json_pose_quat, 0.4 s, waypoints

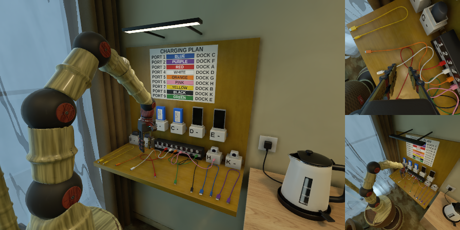R 587 92 103, 9 17 -98, 90 -43 1, 36. Base. Camera -181 -457 552, 87 42 -26, 43 -90 0
{"arm": {"position": [0.587, 0.092, 0.103], "rotation": [0.047, -0.840, -0.534, -0.081], "gripper": 0.036}, "base": [0.000, 0.000, 0.000]}

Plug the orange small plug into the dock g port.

{"arm": {"position": [0.560, 0.132, 0.098], "rotation": [0.064, -0.681, -0.727, -0.064], "gripper": 0.038}, "base": [0.000, -0.001, 0.000]}
